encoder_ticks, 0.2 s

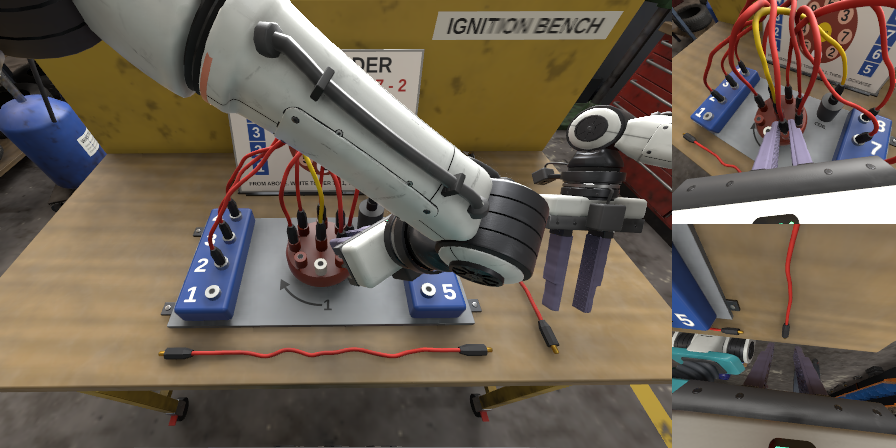R joints 96 57 -112 86 115 -108 31, 332 -364 80, -64 4 -77, -6 -100 0, 37. L joints 120 -15 -113 102 91 -89 146, 405 -14 138, 52 37 -77, 58 -81 0, 17. Torso joints 377. Base. Head 0 50. Camera 147 0 492, 64 0 -77, 0 -100 0
3141,2697,771,3030,3358,822,2405,37,3413,1878,764,3208,3088,1034,3711,17,377,0,0,2048,2048,2618

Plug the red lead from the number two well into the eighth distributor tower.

3144,2698,772,3030,3360,819,2406,37,3404,1875,767,3206,3079,1020,3714,0,375,0,0,2048,2047,2617
